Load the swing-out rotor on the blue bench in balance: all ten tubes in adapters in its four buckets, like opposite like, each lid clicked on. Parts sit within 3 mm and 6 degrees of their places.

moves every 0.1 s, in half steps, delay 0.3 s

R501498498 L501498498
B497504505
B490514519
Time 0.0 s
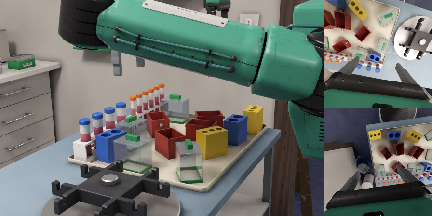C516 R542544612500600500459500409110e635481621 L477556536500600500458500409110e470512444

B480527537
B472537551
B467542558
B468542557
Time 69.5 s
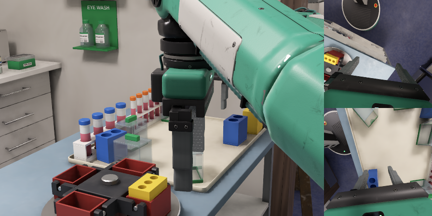C516 R536587562500600500410500543059e617537609 L509556382500600500481500402110e540526299

R573498581e603490475
R575498581e597490468
R577500580502498500500e594488465
R576510578e584490463
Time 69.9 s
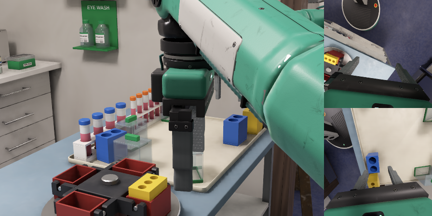C516 R551587580500600499410500543059e641533605 L509556382500600500481500402110e540526299

R571522571
R551534549
R527540526
R509528510
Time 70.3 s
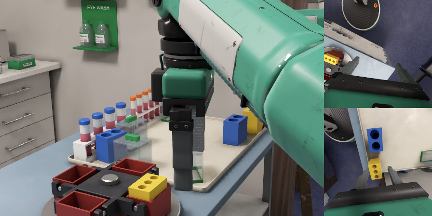C516 R566589596499600500409499542059e659531597 L509556382500600500481500402110e540526299

R505514503
R504502499500500500500
hold
hold
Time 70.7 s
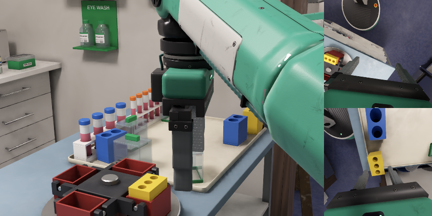C516 R569596600500600500409500542059e662530595 L508556382500600500481500402110e540526299

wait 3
R501498498
R501498496
hold
hold
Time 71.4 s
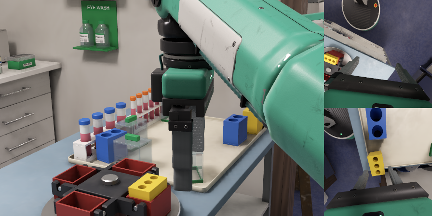C516 R570596600500600500409500542059e662530595 L509556382500600500481500402110e540526299

hold
R501508496
R502518491
R502524491500502500500
R502524493
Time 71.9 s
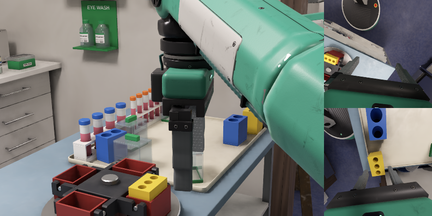C516 R569596600500600500409500542059e661530596 L509556382500600500481500402110e540526299

R503526495
R503524497e497506503
R502514500
hold
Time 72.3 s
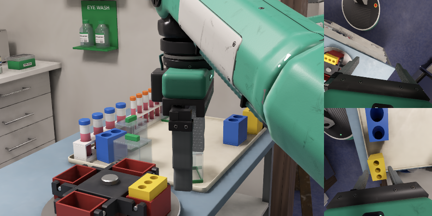C516 R570602598500600500410500543059e661529596 L509556382500600500481500402110e540526299

hold
R501498498500500500460
R501498498500500500460
R502498500500500500460
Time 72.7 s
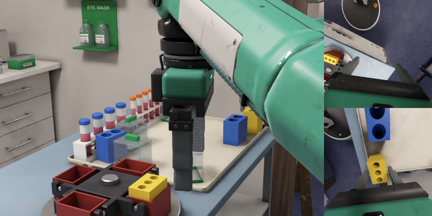C516 R570604598500600500410500543059e661530596 L509556382500600500481500402110e540525299

R502498500500500500490
R502498500500500500490
R501498498500500500490
hold
hold
R502498500
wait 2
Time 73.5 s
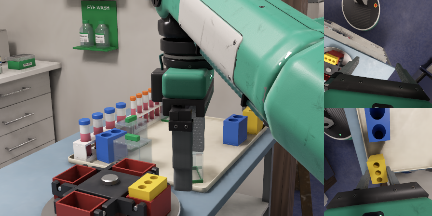C516 R570604598500600500410500543048e660530596 L509556382500600500481500402110e540525299

R502466500
R500432498
R497404495
R493392487e497512503
R475394473
R456408455
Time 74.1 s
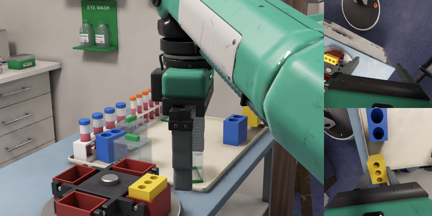C516 R569592598500600500410500543048e662530595 L509556382500600500481500402110e540525299

R437432437500500500500
R427454427
R421474420
R421486418
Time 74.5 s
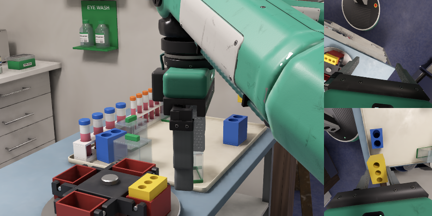C516 R561574590500600500410500543048e652532600 L509556382500600500481500402110e540526299

R421496418500502500500
R419502419
R419504419
R421504418
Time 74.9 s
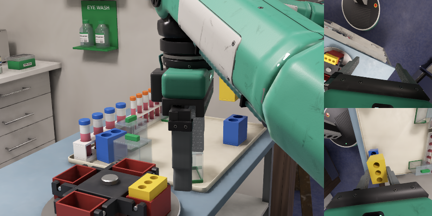C516 R544571574500600500410500543048e628534608 L509556382500600500481500402110e540526299

R420504416
R420504416499502502500e371506486
R421502418
R421502420
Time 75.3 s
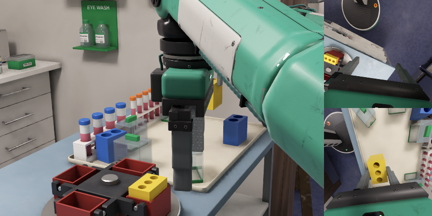C516 R527572557501600500410501544048e601537609 L509556382500600500481500402110e540526299

R421502418
R421504418
R421504418500502502500
R421504420
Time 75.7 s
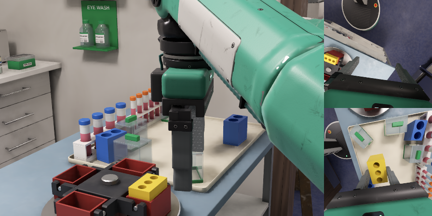C516 R510573540500600500411500545048e575538603 L509556382500600500481500402110e540526299

R421504420
R421504420
R421504420
R422504422
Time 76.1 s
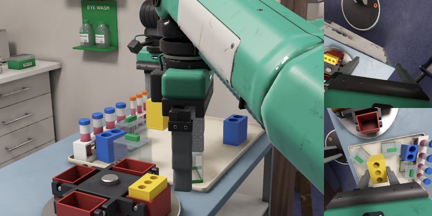C516 R493574523500600500411500545048e553539591 L509556382500600500481500402110e540526299

R422504422500502500500
R422504422
R422502422
R422502422
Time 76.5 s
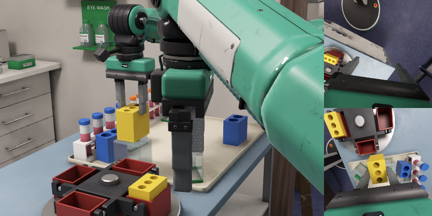C516 R476576506501600500411501546048e536539575 L509556382500600500481500402110e540526299

R422506422
R425510428
R444522448
R469532473
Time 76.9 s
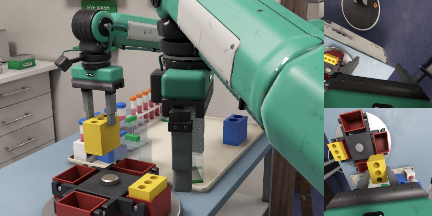C516 R459577489501600500411501546048e522538555 L509556382500600500481500402110e540526299

R488526493499502502500
R496510501
hold
hold
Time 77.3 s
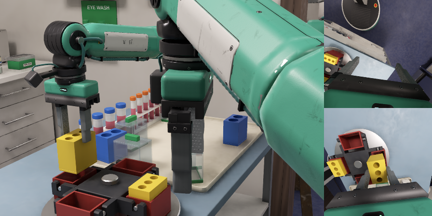C516 R450583481500600500412500547048e518540544 L508556382500600500481500402110e540526299

hold
hold
hold
hold
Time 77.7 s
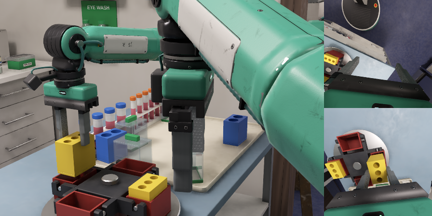C516 R450583481500600500412500547048e518540544 L509556382500600500481500402110e540526299

hold
R503496503
R503496505
hold
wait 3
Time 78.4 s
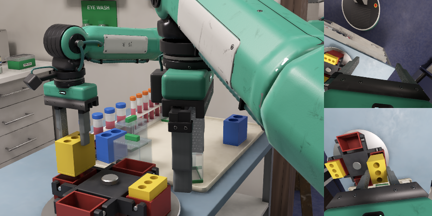C516 R450583481500600500412500547048e518540545 L509556382500600500481500402110e540526299

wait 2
R500502500
R498506499500498500500
R498508499
R498506499
R498510500
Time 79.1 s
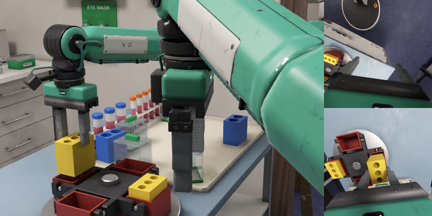C516 R450584481500600500412500547048e518540544 L509556382500600500481500402110e540526299

R500512502
R503508503
hold
hold
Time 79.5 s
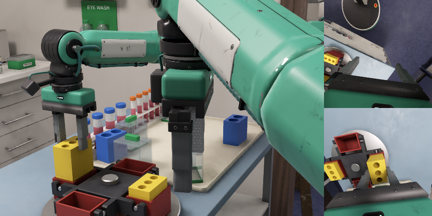C516 R449587481500600500411500546048e517542543 L509556382500600500481500402110e540526299

hold
R502518501
R503538503
R503552503
R503548503
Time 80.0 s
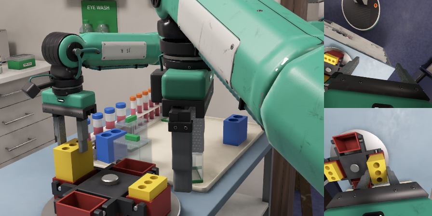C516 R449587481500600500411500546048e517542543 L509556382500600500481500402110e540526299

R505536503
R503520503
R503508503
hold
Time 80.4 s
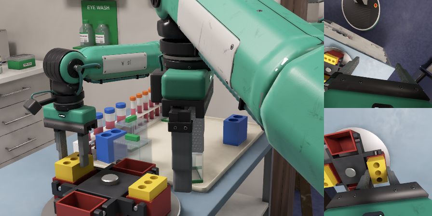C516 R449598481500600500411500546048e518548544 L508556382500600500481500402110e540526299

hold
hold
R502498501
hold
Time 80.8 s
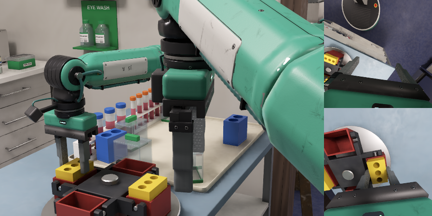C516 R449599481500600500411500546048e518548544 L509556382500600500481500402110e540526299

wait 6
R502498501500500500511
hold
hold
hold
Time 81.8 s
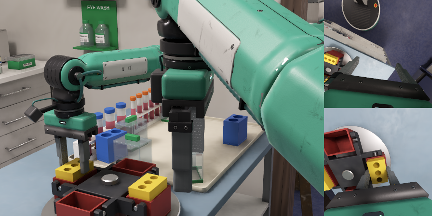C516 R449599481500600500411500546059e518548543 L509556382500600500481500402110e540526299

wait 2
R505472511
R508446525500502500500
R514438556500506502500
R518448584500508500500
R521466606500510500500
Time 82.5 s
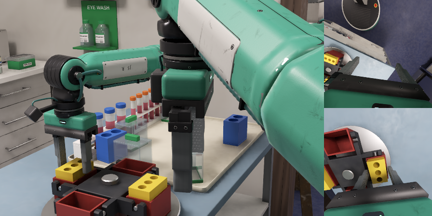C516 R449596483500600500411500546059e519545545 L508556382500600500481500402110e540526299

R523482612500510500500
R523492612500510500500
R525494611500510498500
R525494611500510498500
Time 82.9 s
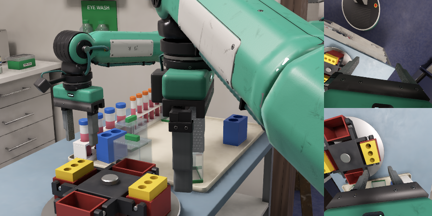C516 R452587500499600500414499552059e526542561 L509556382500600500481500402110e540526299

R525496611500510500500
R523496612500510500500
R522498608500510500500
R519504586500508500500
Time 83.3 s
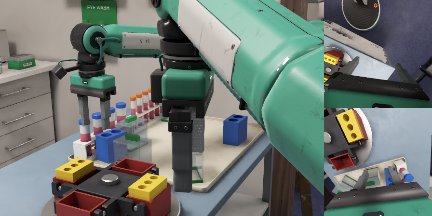C516 R457586523500600500418500558059e536542575 L509556382500600500481500402110e541526299

R514512556500506500500
R509510529
R505504511
R503500503
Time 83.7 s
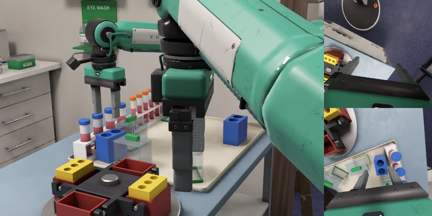C516 R461587543500600500422500563059e545543584 L509556382500600500481500402110e541526299

hold
hold
hold
hold
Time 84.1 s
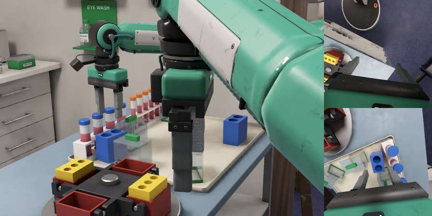C516 R461588546500600500423500563059e546543584 L509556382500600500481500402110e540526299

hold
hold
R502498500
R501498498
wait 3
R504520501
R504540499
R504548499
